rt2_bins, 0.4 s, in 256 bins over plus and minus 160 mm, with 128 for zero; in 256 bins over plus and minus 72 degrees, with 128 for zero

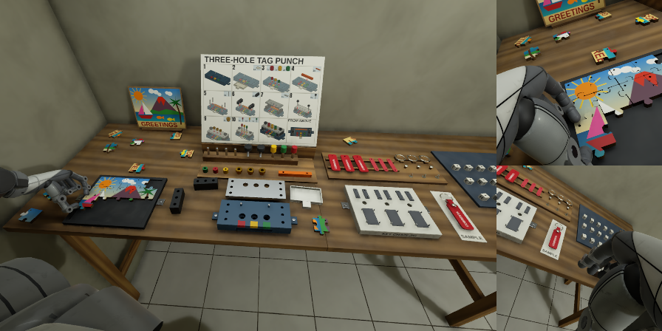R 479 -427 1049, 0 0 -100, 99 14 0, 104, tips 9 -10 133, 25 112 135, 7 113 135, -11 113 131. L 273 682 860, 15 -32 -94, -89 -45 2, 21, tips 15 -24 123, 18 -74 124, 7 -48 68, -12 -46 60. Base. Head 28 42. Camera 125 39 1383, 66 35 -67, 47 -88 0

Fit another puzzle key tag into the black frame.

0 128 128 128 128 128 128 0 128 128 128 128 128 128 128 128 128 128 128 128 129 128 128 128 128 128 196 127 135 129 127 121 129 128 128 129 128 128 128 128 128 128 128 128
